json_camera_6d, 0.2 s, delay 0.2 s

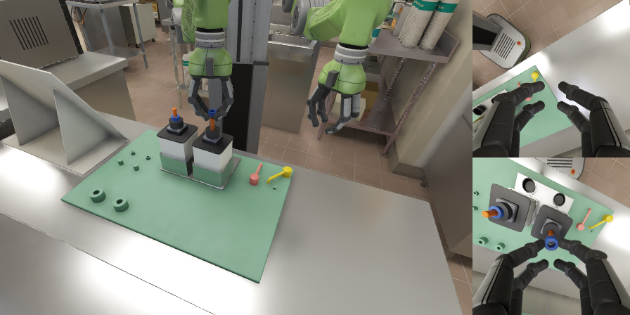R -59 -110 580, -4 81 58, 100 0 6, 18, tips 18 -16 146, 18 18 147, -18 11 145, -18 -12 145. L 223 -85 583, -4 77 64, 61 53 -59, 21, tips 18 18 147, 18 -18 146, -18 -18 147, -18 18 147. Base. Camera 1353, 4 -76 -64
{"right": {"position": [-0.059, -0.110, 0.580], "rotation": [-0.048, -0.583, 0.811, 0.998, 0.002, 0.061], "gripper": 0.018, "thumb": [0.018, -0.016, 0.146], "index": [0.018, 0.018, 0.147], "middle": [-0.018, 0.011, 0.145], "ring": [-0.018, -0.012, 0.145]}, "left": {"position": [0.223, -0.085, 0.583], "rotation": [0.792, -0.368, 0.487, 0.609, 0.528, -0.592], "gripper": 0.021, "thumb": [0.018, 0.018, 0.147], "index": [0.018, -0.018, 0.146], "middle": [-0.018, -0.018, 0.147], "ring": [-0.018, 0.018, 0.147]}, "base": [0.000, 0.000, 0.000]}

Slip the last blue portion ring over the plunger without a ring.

{"right": {"position": [-0.060, -0.109, 0.583], "rotation": [-0.047, -0.580, 0.813, 0.998, -0.003, 0.056], "gripper": 0.003, "thumb": [0.018, -0.012, 0.145], "index": [0.018, 0.012, 0.145], "middle": [-0.018, 0.011, 0.145], "ring": [-0.018, -0.012, 0.145]}, "left": {"position": [0.223, -0.085, 0.583], "rotation": [0.792, -0.368, 0.487, 0.609, 0.528, -0.592], "gripper": 0.021, "thumb": [0.018, 0.018, 0.147], "index": [0.018, -0.018, 0.146], "middle": [-0.018, -0.018, 0.147], "ring": [-0.018, 0.018, 0.147]}, "base": [0.000, 0.000, 0.000]}
